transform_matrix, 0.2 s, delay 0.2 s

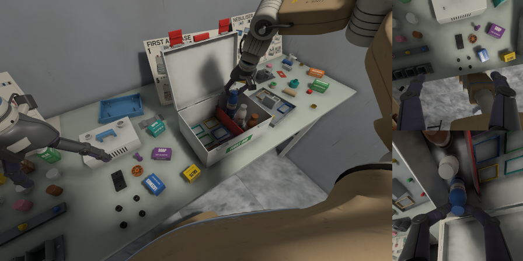R 511 -382 143, 24 -4 -97, 19 98 0, 19, tips 0 -18 145, 0 18 146. L 311 170 261, 0 0 -100, 0 -100 0, 126, tips 0 75 146, 0 -74 147. Base. Camera 88 -30 567, 56 -23 -80, -38 -92 0
right matrix: -0.953 0.190 0.236 0.511 0.185 0.982 -0.044 -0.382 -0.240 0.002 -0.971 0.143; gripper: 0.019; thumb: 0.000 -0.018 0.145; index: 0.000 0.018 0.146
left matrix: 1.000 0.000 -0.002 0.311 0.000 -1.000 0.002 0.170 -0.002 -0.002 -1.000 0.261; gripper: 0.126; thumb: 0.000 0.075 0.146; index: 0.000 -0.074 0.147
base: 0.000 0.000 0.000

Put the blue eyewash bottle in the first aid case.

right matrix: -0.953 0.190 0.236 0.511 0.185 0.982 -0.043 -0.381 -0.240 0.002 -0.971 0.135; gripper: 0.004; thumb: 0.000 0.006 0.134; index: 0.000 -0.017 0.129
left matrix: 1.000 0.000 -0.003 0.311 0.000 -1.000 0.003 0.170 -0.003 -0.003 -1.000 0.261
